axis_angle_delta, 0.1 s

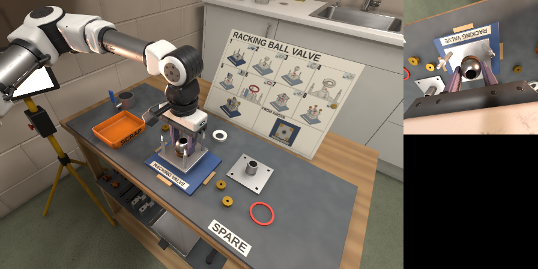R 594 -251 89, 0 0 -100, 13 99 0, 44. Camera 263 -472 504, 65 33 -69, 49 -87 5

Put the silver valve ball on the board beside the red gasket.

position: 0.0 0.0 1.0; gripper: 3.7
